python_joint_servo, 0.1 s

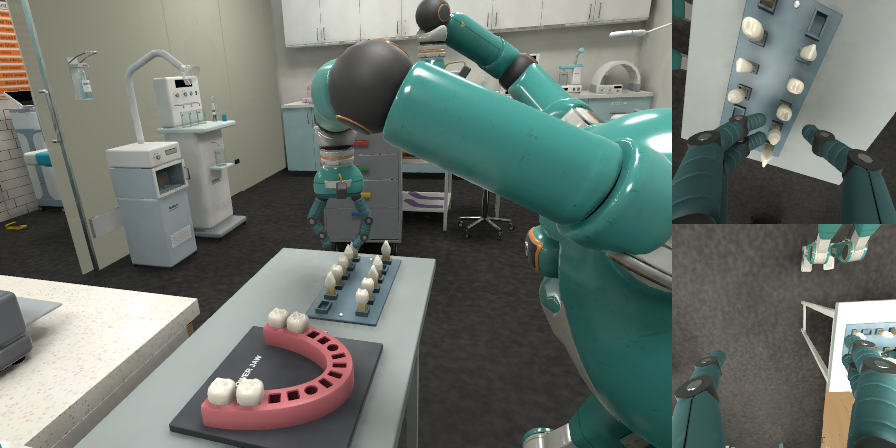R joints 154 100 -88 112 -56 113 140, 371 -327 253, 0 0 -100, 0 100 0, 126, tips 0 -75 146, 12 74 147, -12 74 147. L joints 142 37 -100 83 -60 77 87, 505 -29 84, 0 0 -100, 95 31 0, 39, tips 0 29 145, 12 -27 146, -12 -27 146. Torso joints 379. Base. Camera 272 701 391, 30 -89 -34, -95 -30 -6
right.servo_j([2.683, 1.749, -1.535, 1.959, -0.976, 1.970, 2.438])
right.gripper.move(0.126)
right.move_thumb(0.000, -0.075, 0.146)
right.move_index(0.012, 0.074, 0.147)
right.move_middle(-0.012, 0.074, 0.147)
left.servo_j([2.480, 0.638, -1.753, 1.457, -1.046, 1.350, 1.522])
left.gripper.move(0.039)
left.move_thumb(0.000, 0.029, 0.145)
left.move_index(0.012, -0.027, 0.146)
left.move_middle(-0.012, -0.027, 0.146)
torso.move(0.379)
base.move(0.000, 0.000, 0.000)

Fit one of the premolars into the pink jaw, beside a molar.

left.servo_j([2.476, 0.638, -1.755, 1.460, -1.050, 1.343, 1.526])
left.gripper.move(0.037)
left.move_thumb(0.000, 0.027, 0.145)
left.move_index(0.012, -0.025, 0.146)
left.move_middle(-0.012, -0.025, 0.146)
